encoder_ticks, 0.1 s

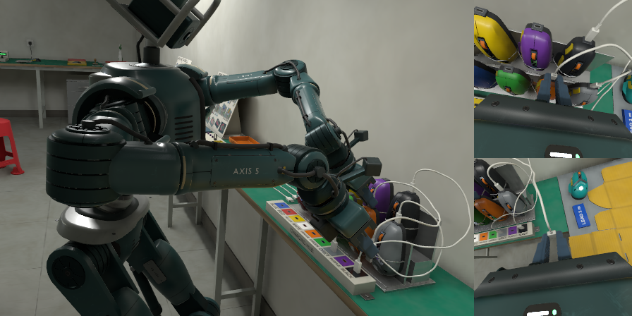R joints 109 75 -111 113 86 -42 10, 520 -283 974, 59 35 -72, 51 -86 0, 15. L joints 106 -2 -114 81 68 -86 115, 565 4 953, 61 36 -71, 50 -87 0, 11. Torso joints 346. Base. Camera 387 -961 1307, -14 95 -28, 98 17 7
3283,2898,789,3336,3031,1568,2166,15,3251,2027,756,2969,2818,1064,3355,11,346,0,0,2048

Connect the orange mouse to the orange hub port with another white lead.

3282,2898,789,3337,3030,1569,2166,0,3251,2027,756,2969,2818,1064,3355,26,346,0,0,2048
